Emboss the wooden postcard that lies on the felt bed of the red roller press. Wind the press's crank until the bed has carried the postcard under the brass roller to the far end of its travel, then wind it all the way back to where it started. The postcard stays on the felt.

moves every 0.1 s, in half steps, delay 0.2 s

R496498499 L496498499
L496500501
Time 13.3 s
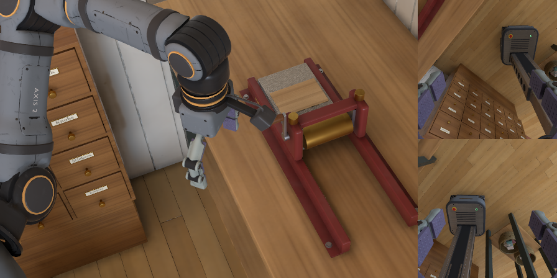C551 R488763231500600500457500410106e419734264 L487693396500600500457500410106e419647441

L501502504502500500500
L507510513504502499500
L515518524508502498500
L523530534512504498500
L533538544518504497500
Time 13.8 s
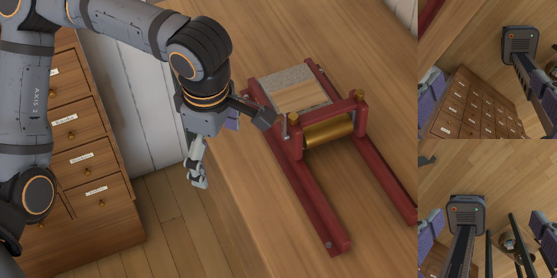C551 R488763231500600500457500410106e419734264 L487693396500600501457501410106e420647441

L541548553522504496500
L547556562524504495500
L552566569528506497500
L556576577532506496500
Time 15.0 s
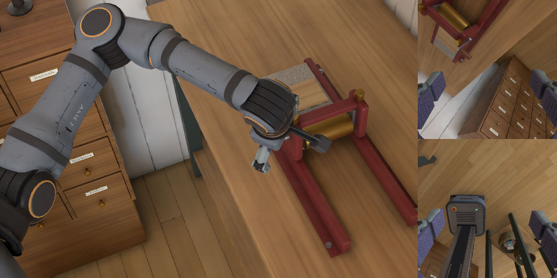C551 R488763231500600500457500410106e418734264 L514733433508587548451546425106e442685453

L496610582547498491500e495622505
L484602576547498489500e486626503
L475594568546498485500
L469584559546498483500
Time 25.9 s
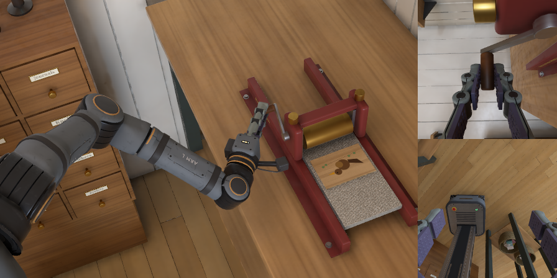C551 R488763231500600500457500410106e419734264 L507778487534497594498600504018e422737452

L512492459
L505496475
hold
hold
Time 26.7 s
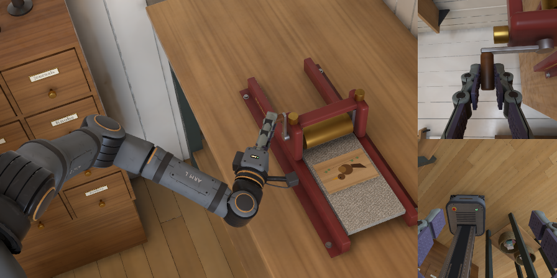C551 R488763232500600500458500409106e419734264 L510776479534494594496600508017e421744448

L485500536498502498500
L477506558495500497500
R496496503 L470524575489498496500
L467546582482498493500
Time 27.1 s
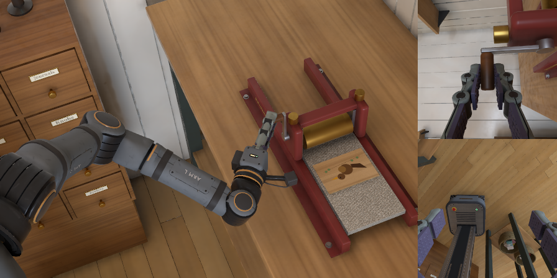C551 R488764230500600500457500410106e418734264 L509776481535494593497600507017e421738451

L471570573474498493500
L478588555469498490500
L487596529463500489500
R500500498 L495602505463500487500
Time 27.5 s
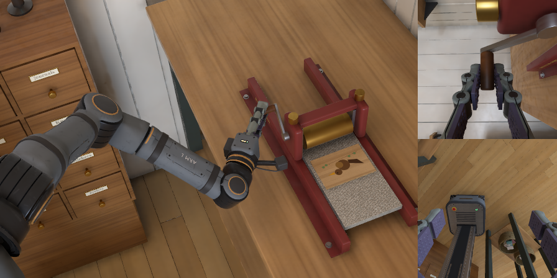C551 R488763231500600500458500409106e419734264 L505782493535501594501600499017e421734454

L504600479461500487500
L510594459463500487500
L518580437467500490500
L523566422474502491500
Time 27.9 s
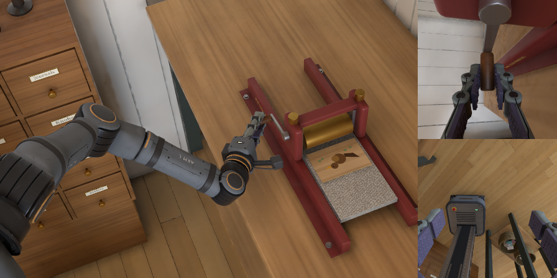C551 R488763231500600500457500410106e419734264 L504799497535518592508597478018e419740451

L529544409482502493500
L531522400
L533496398500502500500
L531474400509500502500
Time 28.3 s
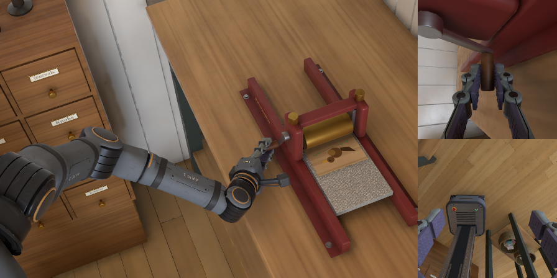C551 R488763232500600500457500410106e419734264 L508812486537531588514592462017e419750443

L527450411518500507500
L523430422524500510500
L517414442531502510500
L509400462537502511500
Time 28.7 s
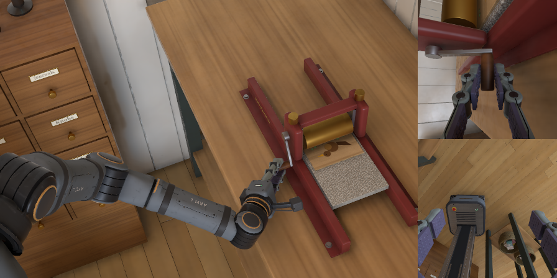C551 R488763231500600500457500410106e419734264 L515809467536528589512593466017e422759432

L500392488539502513500
L492392512540500515500
R494498501 L483400538539500513500
L476408556537500511500
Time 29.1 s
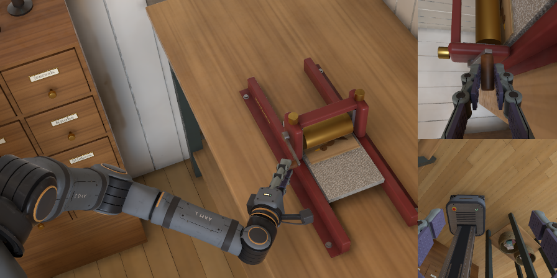C551 R488763231500600500457500410106e418734264 L517793460535513593505599484018e422759432

L470426573530500508500
L466442586524498506500
L464464595515498503500
L462486597504498501500
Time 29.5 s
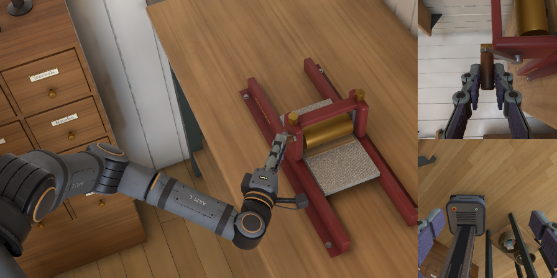C551 R488763231500600500457500409106e419734264 L514780468536499593499600501018e421752440

R496498501 L464512595494498499500
L465536590487498494500
L468560578478500492500
L474582564472498491500
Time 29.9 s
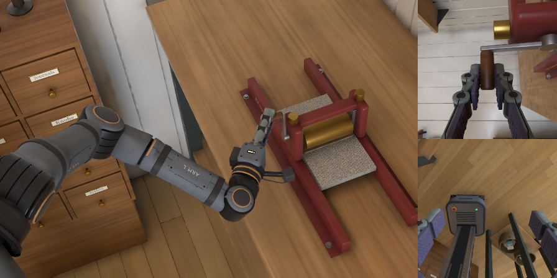C551 R488763231500600500457500410106e419734264 L508777486535495593498600506017e422735453

L483598540464500491500
L491604516461500487500
L500604490461500487500
L508598468463500487500
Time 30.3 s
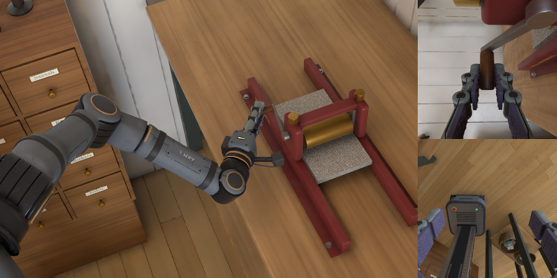C551 R488763232500600500457500409106e419734264 L504788497535506594503600493017e420735454

R497498496 L516588446465500488500
L523576428469502490500
L528556413476502492500
L532536402485502495500
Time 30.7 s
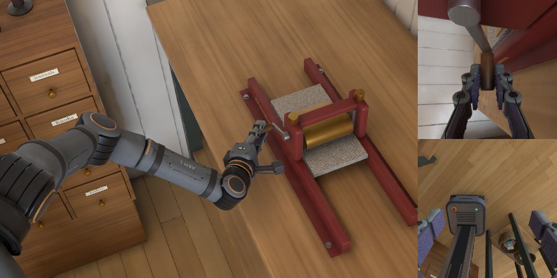C551 R488763231500600500457500410106e419734264 L505805494535523591511595471017e419744448

L533510398493502497500
L535486395504502499500
L532462402513502504500
L528442413520502506500
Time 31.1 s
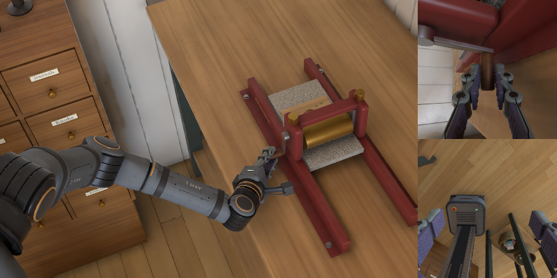C551 R488763232500600500457500410106e419734264 L511813477536532587514591461017e420755437

L521422431529502511500
L513406451533502512500
R494498499 L506394476539502513500
L496392501539500513500
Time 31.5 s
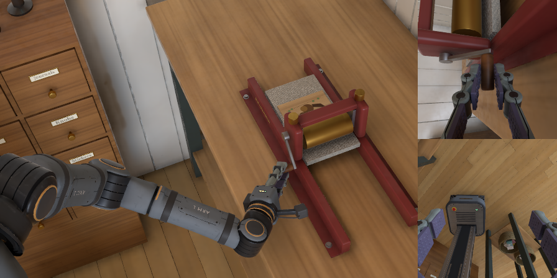C551 R488763231500600500457500410106e418734264 L516806464536526590510594469018e422759431

L487396527541500512500
L481402547539500511500
L474418564533500510500
L470432577526498509500
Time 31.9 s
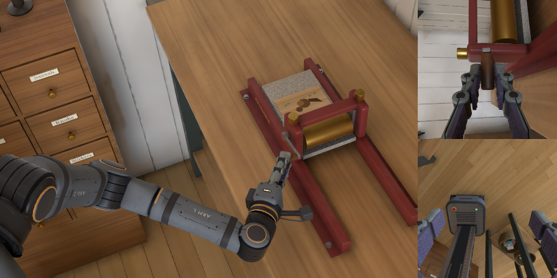C551 R488763231500600500457500409106e418734264 L516788461535509593503599490017e422758433

L470456577517498505500
L473472570511498504500
L478488553506500501500
L483494540
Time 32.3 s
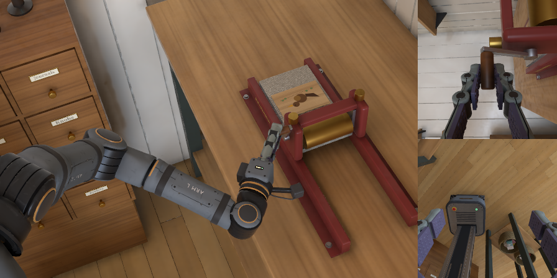C551 R488763231500600500457500409106e419734264 L512777475535496594497600506017e421744447

L489496525
hold
hold
L494496509
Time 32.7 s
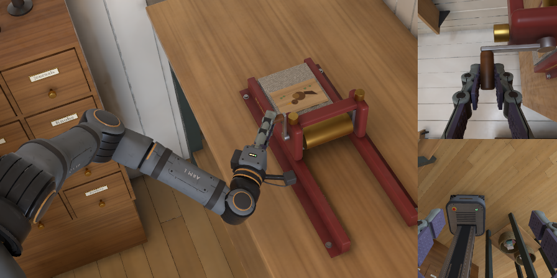C551 R488763231500600500457500410106e418734264 L510776480536494593497600508017e421741450

hold
R494496503
L494496503
L496496499500498500519
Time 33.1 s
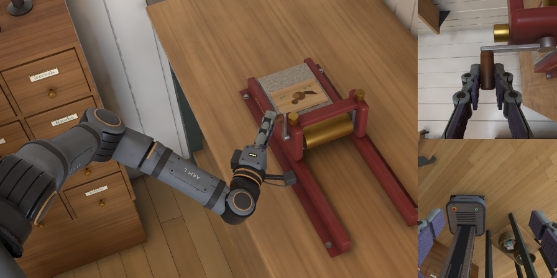C551 R488763231500600500457500409106e418734264 L510776480536494593497600508017e421740450

hold
hold
hold
R497500496 L497496493500500500540
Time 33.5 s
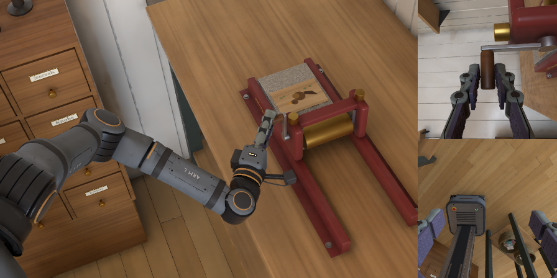C551 R488763232500600500458500409106e419734264 L509776480535494593497600508031e421741450

L486498482500500500540
L473498469500500498540
L453500448500500498532
L437500429
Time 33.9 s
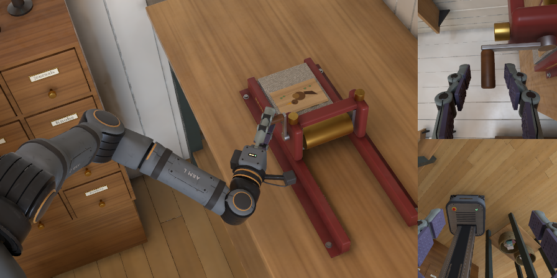C551 R488763231500600500457500410106e419734264 L509776478535494593497600508059e420741450

R496498499 L426502415
L426502415
L437500427
L453500446
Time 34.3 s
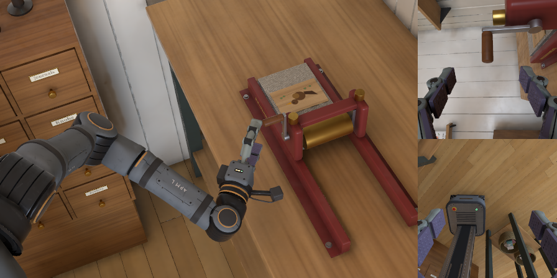C551 R488763232500600500457500410106e419734264 L500776468535494593497600507084e415743449

L471498469
hold
hold
hold
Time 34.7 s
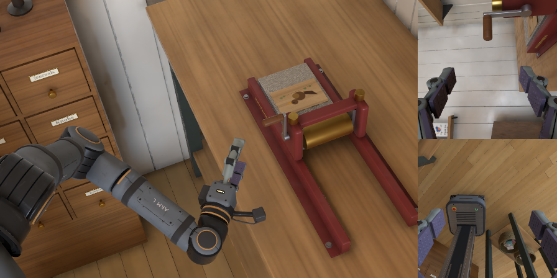C551 R488763231500600500457500410106e419734264 L491777458535494593497600507084e408749445

hold
L496498499
hold
hold
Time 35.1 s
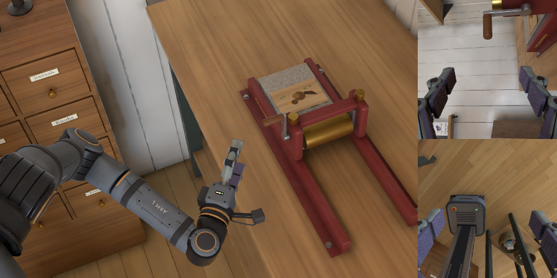C551 R488763231500600500457500410106e419734264 L491777457535494593497600508084e408749445

hold
hold
hold
hold
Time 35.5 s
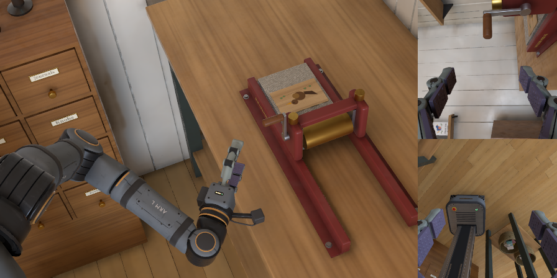C551 R488763231500600500457500410106e419734264 L491777457535494593497600508084e408749445

hold
hold
hold
hold
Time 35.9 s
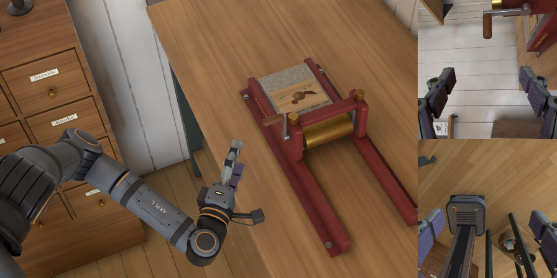C551 R488763231500600500457500410106e419734264 L491777457535494593497600508084e408749445

done
